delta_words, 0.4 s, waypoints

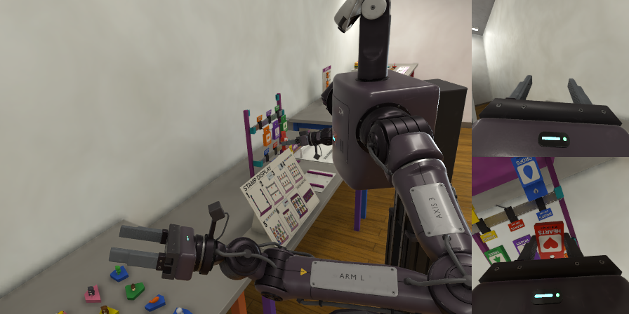R 187 572 1463, -89 21 42, -46 -28 -84, 53. L -230 318 433, -92 -37 -11, -18 17 97, 74. Base. Camera 800, -4 39 92, 99 11 0

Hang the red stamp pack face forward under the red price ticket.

R right 38 down 138 away 73 tipaway 19 cw 7 tipleft 2 close 1 L away 1 tipaway 0 B500500500
